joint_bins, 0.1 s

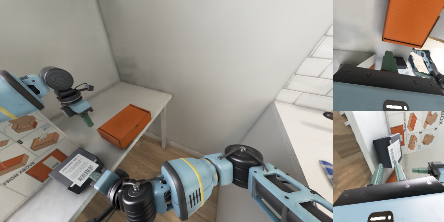R joints 90 2 -96 114 6 -56 -28, 343 231 85, 38 82 -42, 17 39 91, 30. L joints 119 55 -85 90 96 -93 6, 542 338 137, -5 -9 -99, -48 -87 10, 0. Torso joints 373. Base. Head 0 41. Camera 210 -1 503, 75 0 -66, 0 -100 0

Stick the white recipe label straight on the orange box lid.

129 124 129 121 130 131 127 70 128 128 128 129 128 128 129 0 128 128 128 128 128 128
